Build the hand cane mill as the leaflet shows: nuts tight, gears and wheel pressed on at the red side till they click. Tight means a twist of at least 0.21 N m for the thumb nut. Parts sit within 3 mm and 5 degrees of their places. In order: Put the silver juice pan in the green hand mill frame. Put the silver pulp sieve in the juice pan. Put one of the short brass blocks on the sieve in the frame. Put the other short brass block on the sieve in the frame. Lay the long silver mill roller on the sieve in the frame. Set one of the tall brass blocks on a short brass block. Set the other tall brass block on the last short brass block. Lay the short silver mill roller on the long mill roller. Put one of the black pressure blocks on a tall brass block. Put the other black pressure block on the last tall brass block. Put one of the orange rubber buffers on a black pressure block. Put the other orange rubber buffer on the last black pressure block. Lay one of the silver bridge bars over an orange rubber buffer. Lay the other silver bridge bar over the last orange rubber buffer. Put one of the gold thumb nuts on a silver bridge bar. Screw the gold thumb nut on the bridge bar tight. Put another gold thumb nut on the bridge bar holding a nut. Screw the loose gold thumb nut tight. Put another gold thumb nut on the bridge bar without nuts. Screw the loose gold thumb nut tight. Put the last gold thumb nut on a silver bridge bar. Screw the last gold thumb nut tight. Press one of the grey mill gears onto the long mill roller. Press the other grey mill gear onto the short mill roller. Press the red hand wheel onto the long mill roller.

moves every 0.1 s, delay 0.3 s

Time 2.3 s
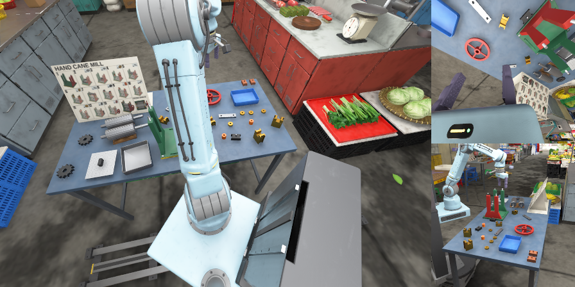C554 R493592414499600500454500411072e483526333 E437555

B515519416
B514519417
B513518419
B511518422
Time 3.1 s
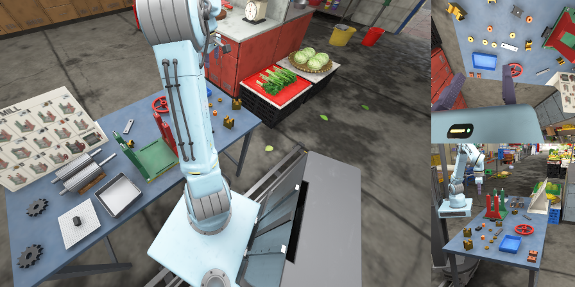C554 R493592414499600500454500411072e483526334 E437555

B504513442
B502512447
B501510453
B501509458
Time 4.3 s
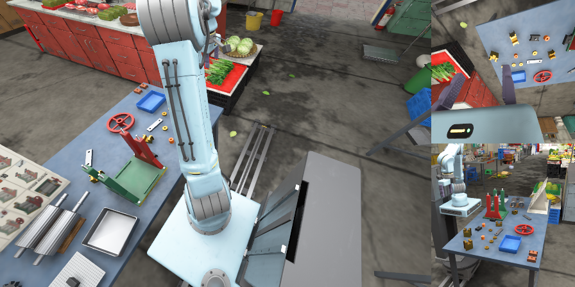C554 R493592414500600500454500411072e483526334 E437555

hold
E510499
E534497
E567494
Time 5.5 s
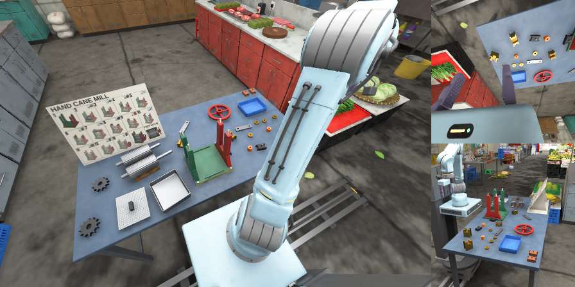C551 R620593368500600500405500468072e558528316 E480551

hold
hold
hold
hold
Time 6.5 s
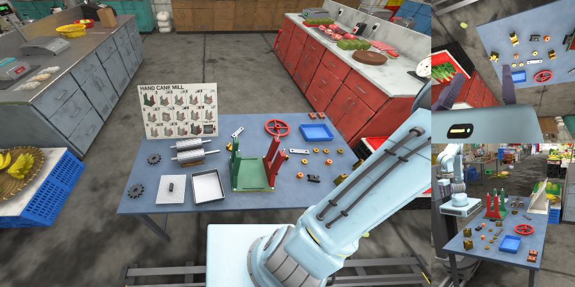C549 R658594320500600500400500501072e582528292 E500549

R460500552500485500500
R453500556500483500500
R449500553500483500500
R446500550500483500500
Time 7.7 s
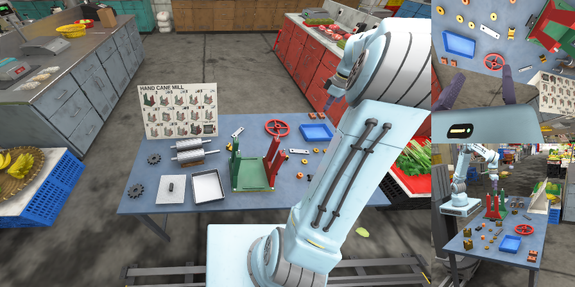C549 R600594375499600500420499441072e562527304 E500549

R428500512500483500500
R427500507500483501500
R426500503500484501500
R425500499500484500500
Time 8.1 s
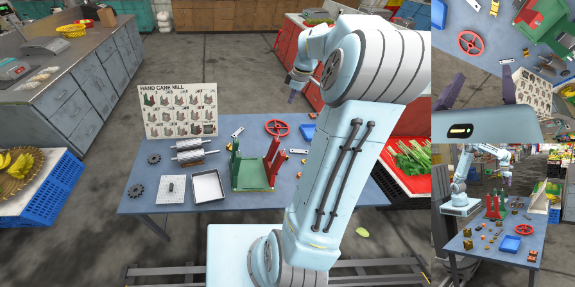C549 R570594385500600500437500422072e553527306 E500549

R426500494500483500500
R427500490500483500500
R429500485500483500500
R430500480500484500500e476500495
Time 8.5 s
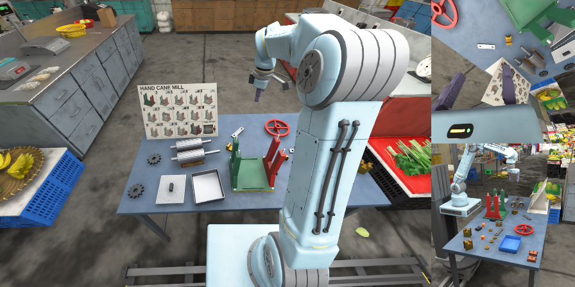C549 R537594387500600500458500409072e544527307 E500549

R435500477500485501500e477500494
R444500478500486501500
R457500481500489500500
R466500483500492500500
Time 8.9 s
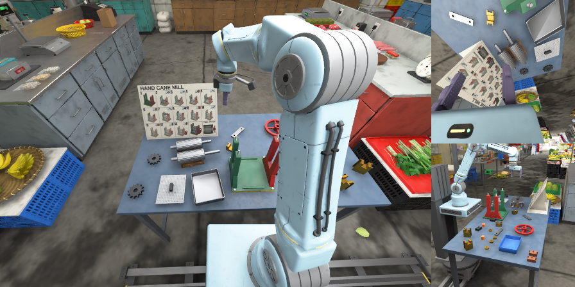C549 R506594381500600500483500401072e534527305 E500549

R478500488500494500500
R488500493
R495500498500499501500
hold
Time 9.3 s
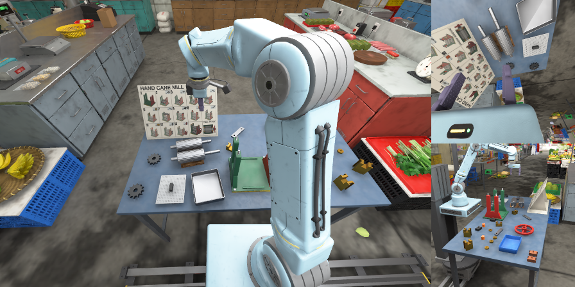C549 R486594372500600500500500400072e528527303 E500549

R500500500
hold
hold
R500498500
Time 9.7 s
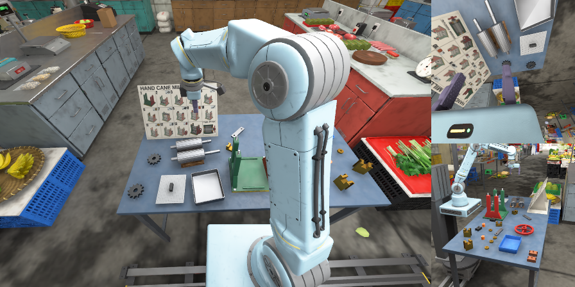C549 R482594370499600500503500400072e527527303 E500549

R500491500e500492501
R500482500e500483501
R500476500e500478500
R500475500e499479500
R500477500e499479500
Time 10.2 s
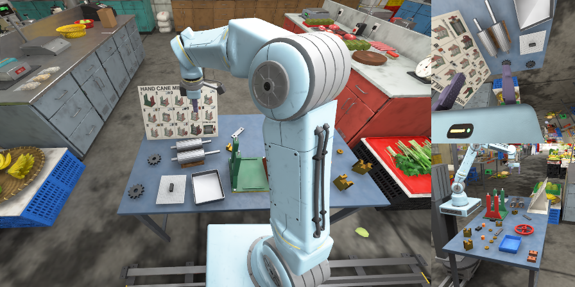C549 R482593370499600500503500400072e527528303 E500549

R500480500e500480501
R500484500e500480501
Re499486501
hold
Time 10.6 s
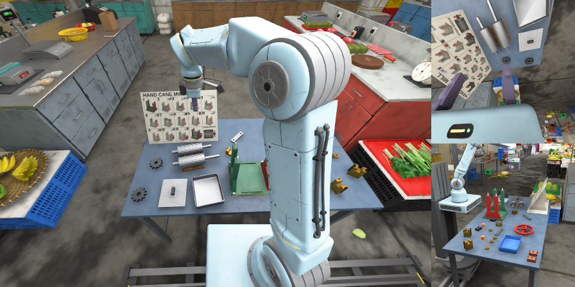C549 R482592370499600500503500400072e527528303 E500549

R500500500
hold
hold
R501512497500510500460
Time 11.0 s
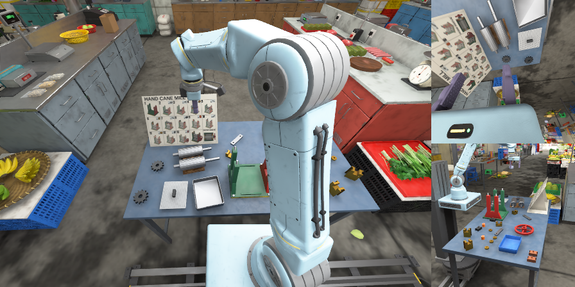C549 R482594370499600500503500400072e527527303 E500549

R501526494500521500460
R502536492500530500460
R502540492500537500460
R503542491499541500468
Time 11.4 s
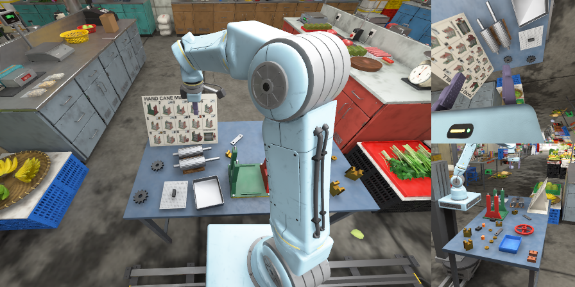C549 R483597370499600500492500400069e527527303 E500549

R502540491500542500500
R502539491500543500500
R502537492500543500500
R502536493500543500500
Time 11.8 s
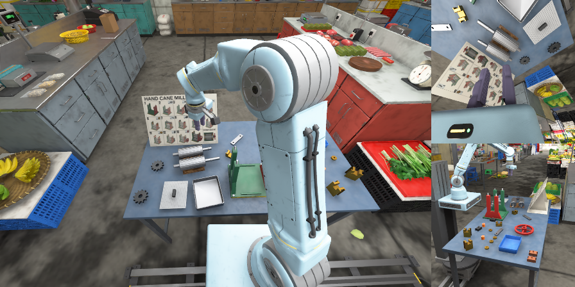C549 R484615366499600499441499419020e524528303 E500549

R502536492500543500500
R502536492500543500500
R502535492500543500500
R502536492500543500500
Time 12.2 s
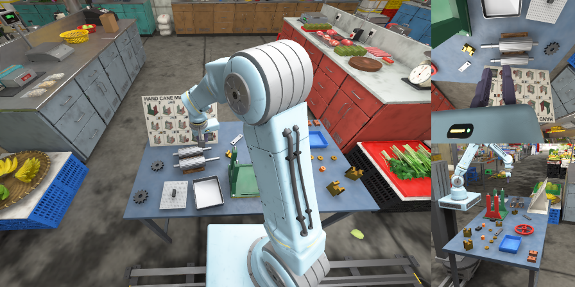C549 R484631362499600500404499471020e518531305 E500549

R502536492500542500500
R502538492500543500500
R502539492500543500500
R502540492500542500500
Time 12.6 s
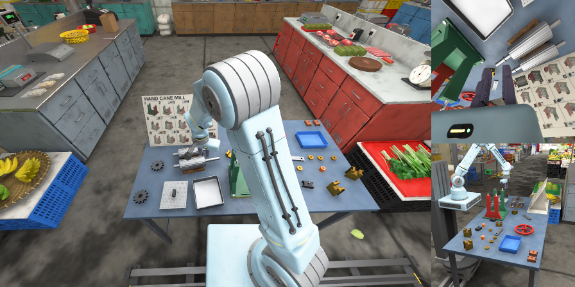C549 R485647359499600500406499535020e509535307 E500549

R503542492500541500500
R502540494500536500500
R501535496500529500500
R501526498500518500500
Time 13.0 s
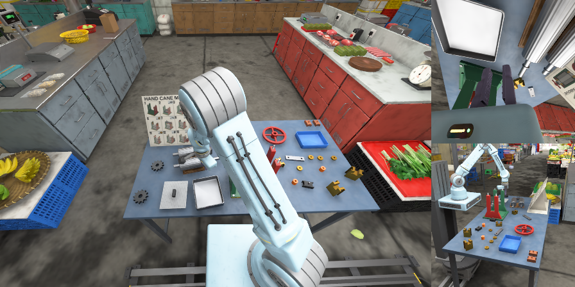C549 R486664355500600500446500584020e499543311 E500549

R501516499
R500507500500501500500
hold
hold
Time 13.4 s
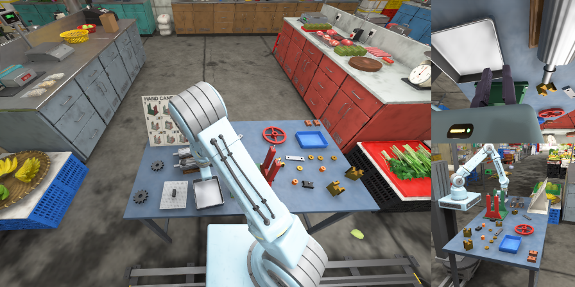C549 R487678354500600500479500598020e492553317 E500549

hold
hold
R500512499
R500523499
R500526501500501501500
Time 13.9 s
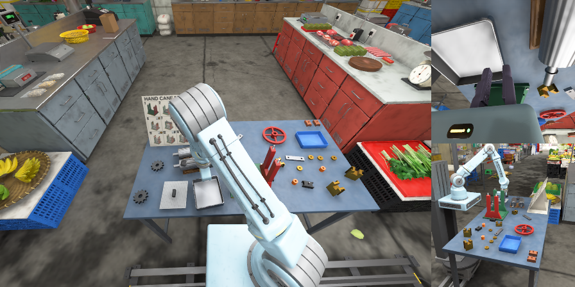C549 R487679354500600500479500598020e491554318 E500549

R500523500
R500517500
R499512500
R500506500
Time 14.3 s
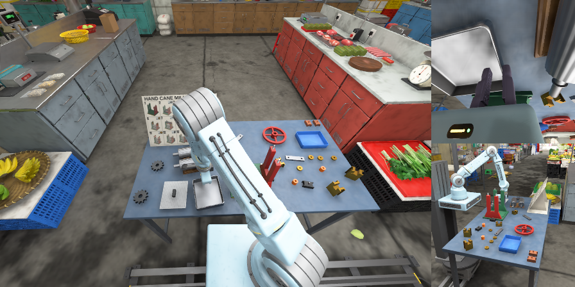C549 R487688354499600500480500598020e491560323 E500549

hold
hold
R500500500500500500480
hold
